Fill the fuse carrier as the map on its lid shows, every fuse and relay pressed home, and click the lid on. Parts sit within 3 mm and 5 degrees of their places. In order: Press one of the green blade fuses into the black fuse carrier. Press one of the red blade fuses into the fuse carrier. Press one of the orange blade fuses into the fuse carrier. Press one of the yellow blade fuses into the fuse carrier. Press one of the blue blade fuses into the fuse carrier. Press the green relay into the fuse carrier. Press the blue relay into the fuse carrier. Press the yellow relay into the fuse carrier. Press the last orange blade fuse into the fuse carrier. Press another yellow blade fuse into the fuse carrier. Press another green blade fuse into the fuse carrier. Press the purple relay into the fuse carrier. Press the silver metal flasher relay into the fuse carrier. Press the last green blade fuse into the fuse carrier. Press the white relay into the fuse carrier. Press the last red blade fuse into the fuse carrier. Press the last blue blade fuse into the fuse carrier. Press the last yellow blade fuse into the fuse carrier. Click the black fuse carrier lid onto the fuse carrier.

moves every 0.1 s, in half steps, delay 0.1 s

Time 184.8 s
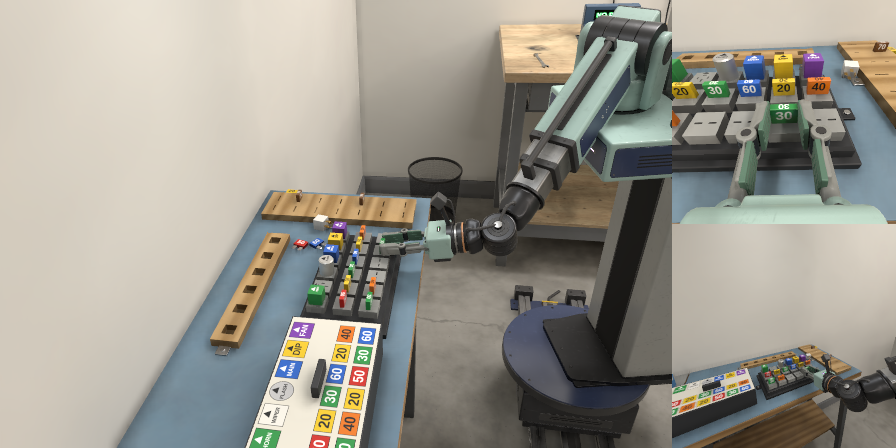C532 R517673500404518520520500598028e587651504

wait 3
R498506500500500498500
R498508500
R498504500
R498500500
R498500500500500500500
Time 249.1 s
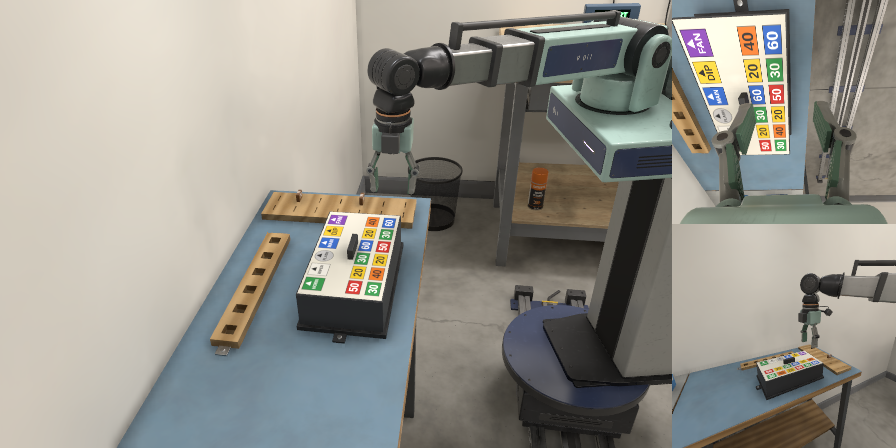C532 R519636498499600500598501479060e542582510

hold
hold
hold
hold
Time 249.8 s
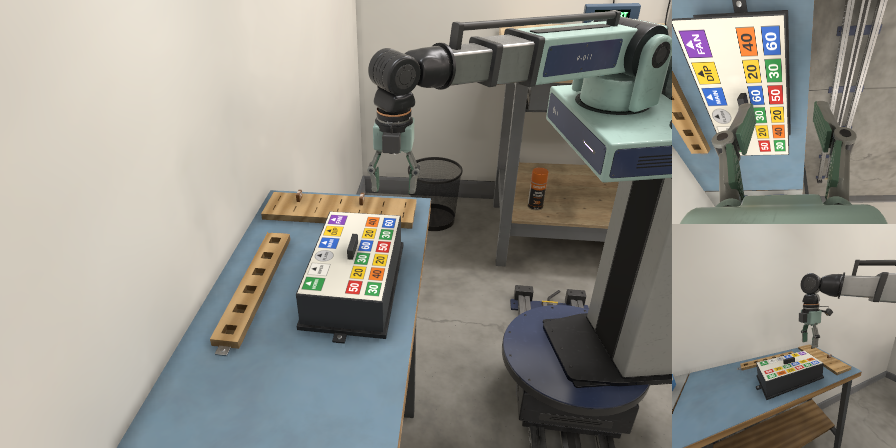C532 R519636498499600500598501479060e542582510

done
